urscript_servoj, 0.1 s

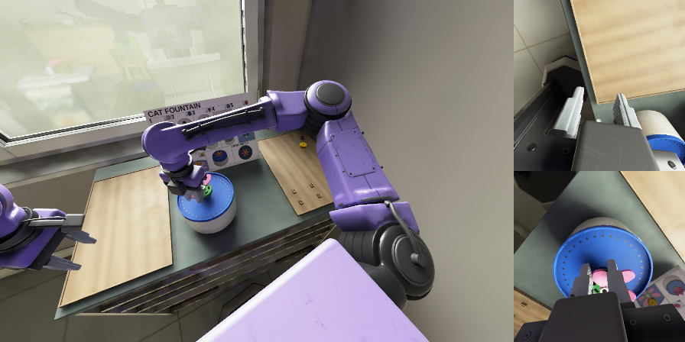R joints 112 25 78 104 -41 -100 -30, 441 -30 173, 0 0 -100, 70 71 0, 23. L joints 144 58 46 121 -36 -98 137, 420 240 197, 0 0 -100, 83 -55 0, 44. Torso joints 730. Base. Head -32 50. Camera 115 -41 612, 54 -35 -77, -54 -84 0
servoj([1.9548, 0.4434, 1.3556, 1.8098, -0.7106, -1.7461, -0.5172]) # right
rq_move(192) # right
servoj([2.5105, 1.0092, 0.8081, 2.1105, -0.6201, -1.7087, 2.3900]) # left
rq_move(135) # left
set_torso([0.730])
set_base([0.000, 0.000, 0.0000])
set_head([-0.5672, 0.8735])

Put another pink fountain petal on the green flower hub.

servoj([1.9365, 0.4430, 1.3453, 1.8170, -0.7423, -1.7242, -0.5191]) # right
rq_move(255) # right
set_base([0.000, 0.000, -0.0002])
set_head([-0.5661, 0.8736])
